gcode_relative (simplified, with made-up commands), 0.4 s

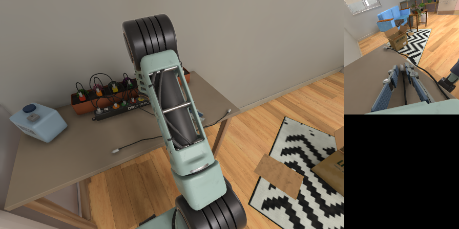R 405 -244 804, -40 -75 -53, -88 48 -1, 24. Base. Camera -7 100 1348, 63 -30 -71, -43 -90 0

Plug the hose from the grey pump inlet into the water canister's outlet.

G91 G1 X-0.1 Y0.1 Z-2.6 A0.0 B0.0 C0.0 S0.0
